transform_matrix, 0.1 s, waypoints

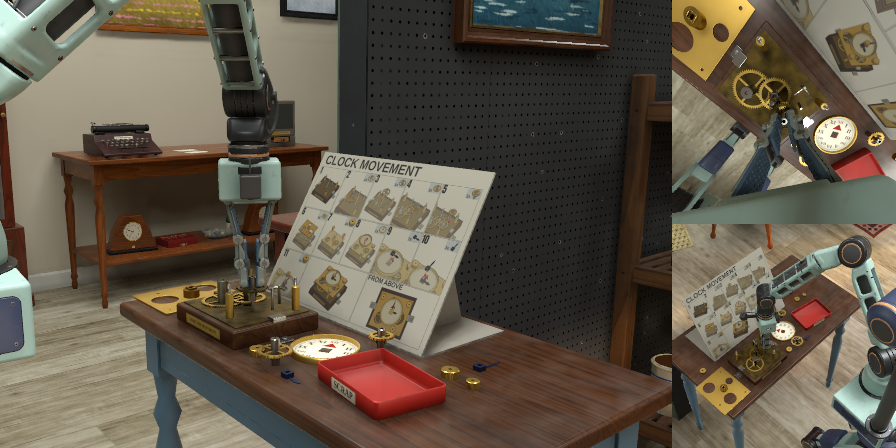R 475 150 98, 1 1 -100, 90 -43 1, 12. Base. Camera -32 -847 395, 55 81 -19, 83 -56 1
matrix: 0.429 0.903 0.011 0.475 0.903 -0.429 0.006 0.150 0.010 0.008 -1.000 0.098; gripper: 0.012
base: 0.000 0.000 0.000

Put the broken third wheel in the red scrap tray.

matrix: 0.430 0.903 0.010 0.476 0.903 -0.430 0.006 0.143 0.010 0.007 -1.000 0.153; gripper: 0.009
base: -0.001 -0.001 0.000
